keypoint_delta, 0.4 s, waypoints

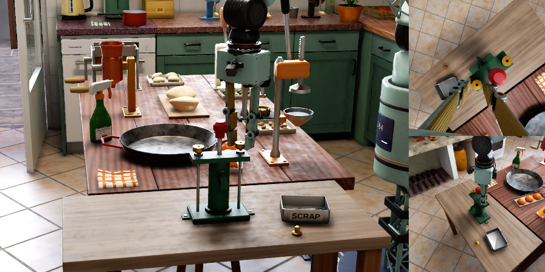R 107 577 1744, 0 100 0, -82 0 58, 42. Camera 1562, 0 31 95, 100 -1 0

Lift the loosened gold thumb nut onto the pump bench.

R500500500470500478530500523
